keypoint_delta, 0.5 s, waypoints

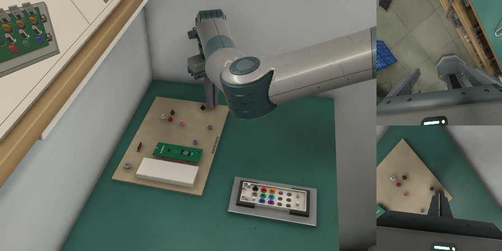R 38 751 974, 1 100 1, 90 -1 44, 5. L 591 461 161, 0 100 0, -76 0 65, 128. Base. Camera 785, -3 65 76, 100 5 0

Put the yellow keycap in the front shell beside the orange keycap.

R527457436505501500497501496 L500500500501500499501500499
